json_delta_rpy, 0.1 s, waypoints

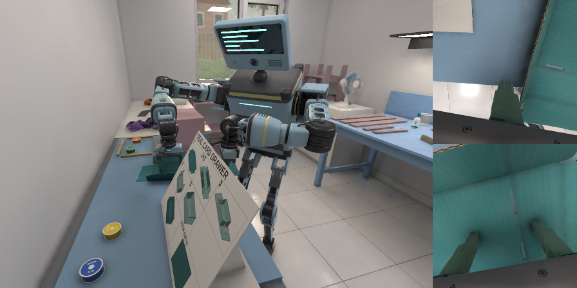R 532 -248 26, 0 0 -100, 63 -78 0, 80. L 479 11 61, 5 -8 -100, -78 -63 0, 0. Base. Camera 1154 383 509, -79 -48 -38, -53 85 1

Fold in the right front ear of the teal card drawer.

{"right": {"position": {"x": -0.1, "y": -1.1, "z": -14.8}, "rotation": {"roll": 0.2, "pitch": 0.5, "yaw": -0.1}}, "left": {"position": {"x": -21.2, "y": -10.3, "z": -28.9}, "rotation": {"roll": 0.0, "pitch": 0.1, "yaw": 0.0}}, "base": {"forward": 0.0, "left": 0.1, "turn_left": 0.0}}
